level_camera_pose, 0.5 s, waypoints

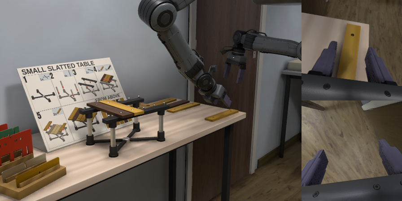R 420 305 1717, -15 99 5, -44 -11 89, 94. L 303 351 1399, 55 61 57, 72 1 -70, 53. Base. Camera 415, 0 24 97, 100 0 0
R605576679485599505456489589094 L576588600555561557572501430053 B500500500

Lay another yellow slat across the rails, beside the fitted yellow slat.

L577590601556561556571500430053
